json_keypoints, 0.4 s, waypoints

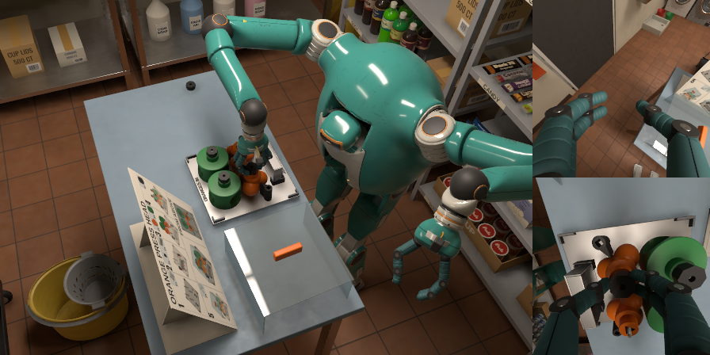R 383 -101 120, 0 0 -100, 95 -31 0, 26, tips 0 -21 145, 12 20 146, -12 23 146. L 425 503 379, 65 20 -74, 31 -95 1, 39, tips 0 29 146, 12 -27 147, -12 -27 147. Base. Camera 984 696 1376, -39 -47 -79, -80 60 3
{"right": {"points": [383.9, -100.6, 239.7, 361.6, -94.0, 119.7, 405.3, -108.2, 119.6], "thumb": [0.0, -21.4, 145.2], "index": [11.5, 20.4, 145.9], "middle": [-11.5, 22.9, 146.4]}, "left": {"points": [347.1, 478.4, 467.8, 433.8, 474.5, 379.7, 415.3, 530.9, 379.1], "thumb": [0.0, 29.0, 145.6], "index": [11.5, -27.4, 146.8], "middle": [-11.5, -27.4, 146.8]}, "base": [0.0, 0.0, 0.000]}

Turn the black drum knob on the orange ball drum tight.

{"right": {"points": [385.1, -99.9, 239.8, 378.2, -86.3, 119.7, 389.6, -115.3, 119.8], "thumb": [0.0, -9.6, 140.4], "index": [11.5, 12.8, 143.5], "middle": [-11.5, 12.1, 143.5]}, "left": {"points": [347.0, 478.4, 468.0, 433.7, 474.3, 379.9, 415.1, 531.2, 379.2], "thumb": [0.0, 29.4, 145.9], "index": [11.5, -27.8, 146.8], "middle": [-11.5, -27.8, 146.8]}}
